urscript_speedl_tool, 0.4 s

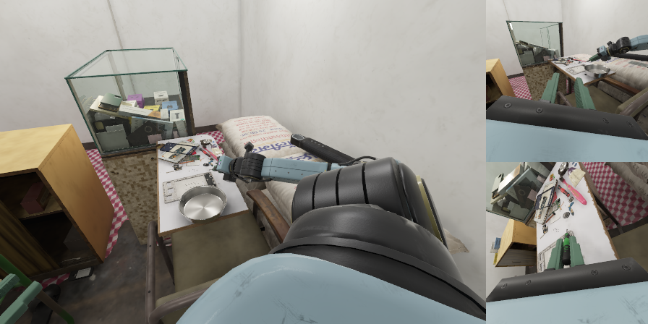R -90 462 622, -58 51 63, 78 58 24, 12. L -363 362 165, 18 0 98, 95 26 -18, 30. Camera 1235, 0 57 82, 100 0 0

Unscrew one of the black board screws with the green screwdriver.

speedl(in_tool([0.007, 0.022, 0.013, 0.40, -0.04, -0.61]), a=5) # right
rq_move(254) # right
speedl(in_tool([0.000, 0.000, 0.000, 0.00, 0.00, 0.00]), a=5) # left
rq_move(184) # left
